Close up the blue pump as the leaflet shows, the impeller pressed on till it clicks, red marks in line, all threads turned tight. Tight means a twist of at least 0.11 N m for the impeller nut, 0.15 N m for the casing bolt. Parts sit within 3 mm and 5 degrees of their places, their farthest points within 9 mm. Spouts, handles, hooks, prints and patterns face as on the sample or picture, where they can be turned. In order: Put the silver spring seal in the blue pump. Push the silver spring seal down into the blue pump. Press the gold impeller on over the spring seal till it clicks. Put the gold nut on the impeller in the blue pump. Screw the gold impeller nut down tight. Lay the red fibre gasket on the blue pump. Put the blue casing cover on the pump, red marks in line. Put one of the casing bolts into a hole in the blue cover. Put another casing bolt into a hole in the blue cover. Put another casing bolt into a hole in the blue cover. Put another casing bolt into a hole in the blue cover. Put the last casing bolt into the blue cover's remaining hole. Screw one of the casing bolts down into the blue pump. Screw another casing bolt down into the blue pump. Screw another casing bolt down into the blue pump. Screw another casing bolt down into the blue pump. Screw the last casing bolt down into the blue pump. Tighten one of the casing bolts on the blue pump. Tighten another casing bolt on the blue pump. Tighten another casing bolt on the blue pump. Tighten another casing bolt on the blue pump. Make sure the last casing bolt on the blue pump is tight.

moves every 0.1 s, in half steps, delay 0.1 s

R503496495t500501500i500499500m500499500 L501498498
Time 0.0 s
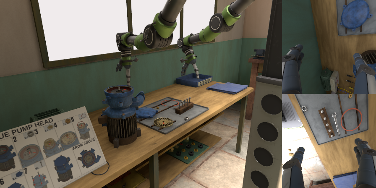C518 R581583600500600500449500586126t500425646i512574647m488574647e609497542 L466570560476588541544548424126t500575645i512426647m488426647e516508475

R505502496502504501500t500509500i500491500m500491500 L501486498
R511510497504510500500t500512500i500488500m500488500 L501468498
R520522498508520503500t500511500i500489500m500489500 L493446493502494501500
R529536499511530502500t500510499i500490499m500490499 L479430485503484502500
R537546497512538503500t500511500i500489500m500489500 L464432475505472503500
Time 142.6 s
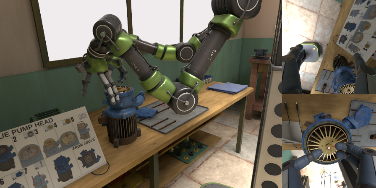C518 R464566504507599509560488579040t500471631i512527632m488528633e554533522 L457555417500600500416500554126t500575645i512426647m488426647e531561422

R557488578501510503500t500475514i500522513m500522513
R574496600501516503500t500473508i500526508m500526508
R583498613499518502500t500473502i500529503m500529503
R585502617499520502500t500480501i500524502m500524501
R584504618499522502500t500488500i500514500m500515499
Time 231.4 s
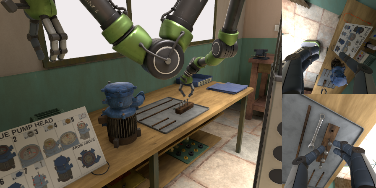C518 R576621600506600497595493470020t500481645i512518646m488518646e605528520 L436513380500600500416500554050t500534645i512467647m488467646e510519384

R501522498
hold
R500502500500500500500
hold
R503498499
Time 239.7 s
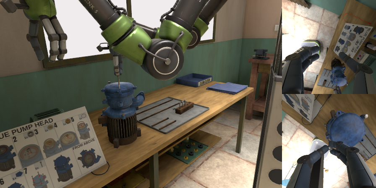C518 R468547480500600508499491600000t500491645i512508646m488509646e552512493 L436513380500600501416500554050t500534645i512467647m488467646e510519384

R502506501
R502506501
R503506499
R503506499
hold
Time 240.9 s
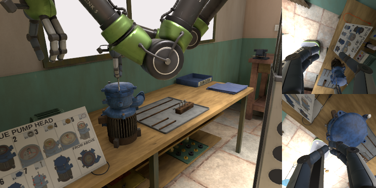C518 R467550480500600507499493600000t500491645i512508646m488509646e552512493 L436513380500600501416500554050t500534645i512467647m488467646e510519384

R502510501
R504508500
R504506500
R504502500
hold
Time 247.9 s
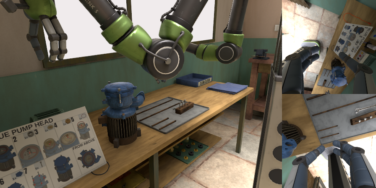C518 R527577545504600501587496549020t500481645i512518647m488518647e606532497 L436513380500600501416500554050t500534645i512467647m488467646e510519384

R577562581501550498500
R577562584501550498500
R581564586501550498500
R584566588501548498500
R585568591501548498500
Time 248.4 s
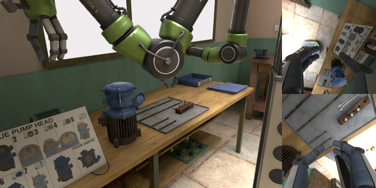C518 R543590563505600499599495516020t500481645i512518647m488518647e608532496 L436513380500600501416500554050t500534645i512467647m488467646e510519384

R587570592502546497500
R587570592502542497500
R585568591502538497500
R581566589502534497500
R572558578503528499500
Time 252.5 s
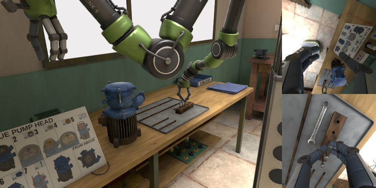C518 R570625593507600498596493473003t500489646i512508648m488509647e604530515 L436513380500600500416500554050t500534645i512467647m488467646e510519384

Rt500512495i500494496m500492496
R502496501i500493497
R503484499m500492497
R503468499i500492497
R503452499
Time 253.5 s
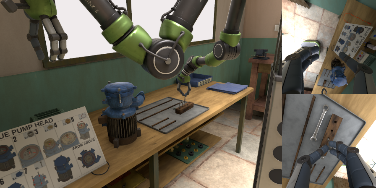C518 R570614594507600498596493473000t500491645i512508646m488508646e606531510 L436513380500600500416500554050t500534645i512467647m488467646e510519384

hold
R503498499
hold
L503498499
R503490499
R503474499500498500500
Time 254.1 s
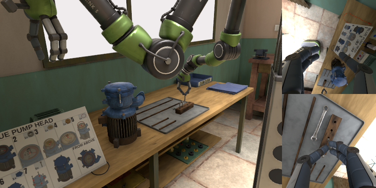C518 R570613594507600498596493473000t500491645i512508646m488508646e606531510 L436513380500600500416500554050t500534645i512467647m488467646e510519384

R501446498500494500500
R498416496499488502500
R482398487499482502500
R462394469499478502500
R439404450500472500500
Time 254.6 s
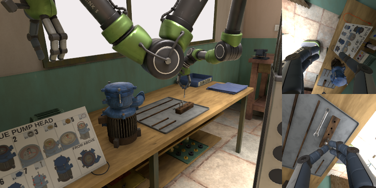C518 R568597592506600499598494481000t500491645i512508646m488508646e606531507 L436513381500600500416500554050t500534645i512467647m488467646e510519384

R420418436500468500500
R410428429500466500500
R406434425499464502500
R404436424499462502500
R404436424499460502500
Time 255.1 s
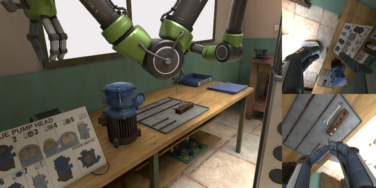C518 R550582578506600501600494505000t500491645i512508646m488508646e605532503 L436513380500600500416500554050t500534645i512467647m488467646e510519385

R404436424499458502500
R406436425499456502500
R406438425499456502500
R406438425499456502500
R406436425500456500500
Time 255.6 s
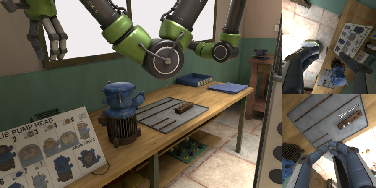C518 R530569562506600503593494535000t500491645i512508646m488508646e600531504 L436513380500600500416500554050t500534645i512467647m488467646e510519385

R406436425500456500500
R404436424500458500500
R404436424498458499500
R404436424498460499500
R405438426498460499500
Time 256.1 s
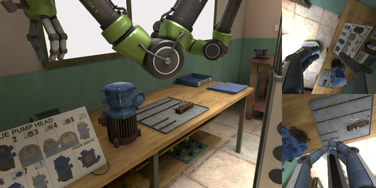C518 R509556546505600505578493562000t500491645i512508646m488508646e588528509 L436513380500600500416500554050t500534645i512467647m488467646e510519384

R403444425500464500500
R401452421500466500500
R401466421500468500500
R401480421500472500500
R409490427499476502500
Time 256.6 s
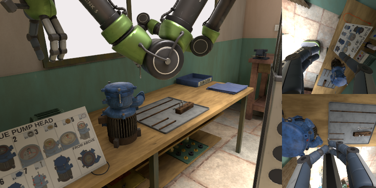C518 R488548531505600507561492579000t500491645i512508646m488508646e571522510 L436513380500600500416500554050t500534645i512467647m488467646e510519384

R420496436499482502500
R439498450499488502500
R457498464
R476498478
R489498491
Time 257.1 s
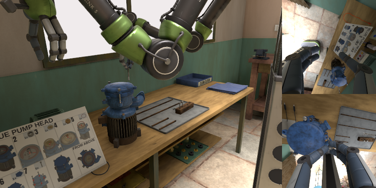C518 R475547520504600507554492584000t500491645i512508646m488508646e562517508 L436513380500600500416500554050t500534645i512467647m488467646e510519384

R498498496t500508496i500492496m500492496
hold
hold
hold
hold
hold
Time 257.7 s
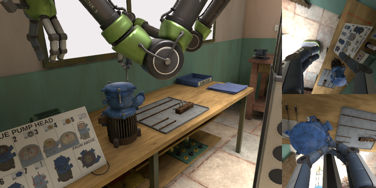C518 R474547520504600507554492584000t500491645i512507646m488508646e561517507 L436513380500600501416500554050t500534645i512467647m488467646e510519384

R505498503
hold
R505498503
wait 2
R503500502
R503504502
R503506502
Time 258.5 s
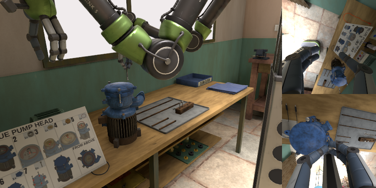C518 R475547520504600507554492584000t500491645i512507646m488508646e561517508 L436513380500600501416500554050t500534645i512467647m488467646e510519384

R503506502
R503506502
R503506502498500499500
hold
hold
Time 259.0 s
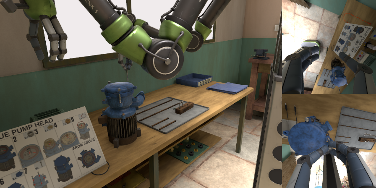C518 R475549520504600506554492584000t500491645i512507646m488508646e561517508 L436513380500600501416500554050t500534645i512467647m488467646e510519384

hold
R503502499
R503504499
R503504499
hold
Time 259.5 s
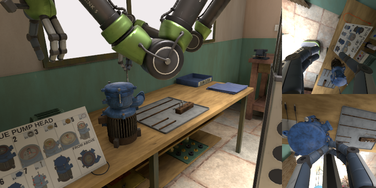C518 R475550520504600506554493584000t500491645i512507646m488508646e562517508 L436513380500600501416500554050t500534645i512467647m488467646e510519384

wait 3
R503500499
R503502499
R504506500
R503508502
R503510502
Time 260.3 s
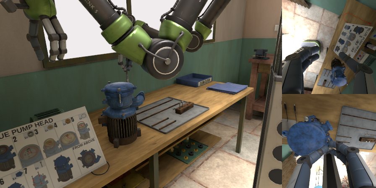C518 R475551520505600506554493584000t500491645i512507646m488508646e562517508 L436513380500600501416500554050t500534645i512467647m488467646e510519384

hold
hold
hold
hold
R503516499
R503532499
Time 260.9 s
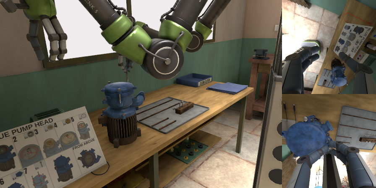C518 R475552520504600506554493584000t500491645i512507646m488508646e562518507 L436513380500600501416500554050t500534645i512467647m488467646e510519384

R503550499
R503556502
R503550502
R503540502501498503500
R503524499
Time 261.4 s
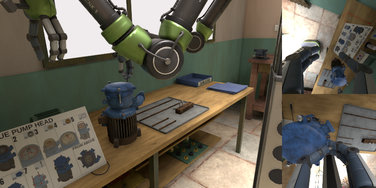C518 R475562520505600506554493584000t500491645i512507646m488508646e564519507 L436513380500600501416500554050t500534645i512467647m488467646e510519384

hold
R503502499
hold
hold
R503500502
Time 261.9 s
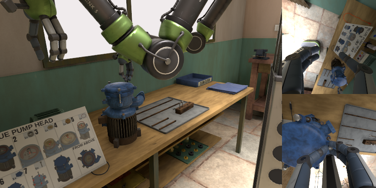C518 R474564520504600506553493584000t500491645i512507646m488508646e564519507 L436513380500600501416500554050t500534645i512467647m488467646e510519384

R503500502501500503500
R504502500500500504500
R504502500501500506500
hold
hold
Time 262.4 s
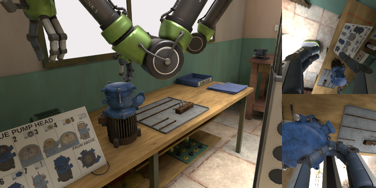C518 R475565520501600507553494584000t500491645i512507646m488508646e566520506 L436513380500600501416500554050t500534645i512467647m488467646e510519384

hold
R502498501499500502500
hold
hold
hold
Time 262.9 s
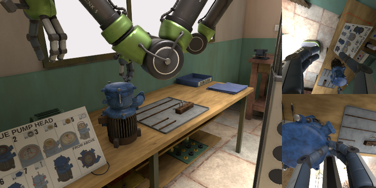C518 R475565520501600506553494584000t500491645i512507646m488508646e566520506 L436513380500600501416500554050t500534645i512467647m488467646e510519384

R503500499
R503502499
R503504499
R502504501
hold
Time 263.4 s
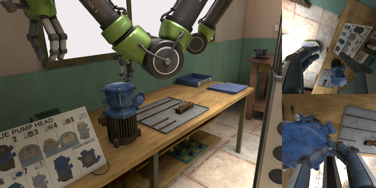C518 R475565520501600506553494584000t500491645i512507646m488508646e566520506 L436513380500600501416500554050t500534645i512467647m488467646e510519384

hold
hold
R504500500t500506498i500494498m500494498
Rt500502499i500498499m500498499
Rt500499500i500501500m500501500
Rt500498500i500502500m500502500
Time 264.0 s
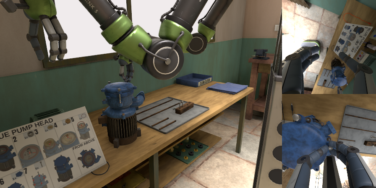C518 R475566520501600506553494584001t500490645i512508646m488509646e566520506 L436513380500600501416500554050t500534645i512467647m488467646e510519384

Rt500496500i500503500m500503500
hold
Rm500502500
Rt500496501i500502500m500502500
Rt500495501i500501499
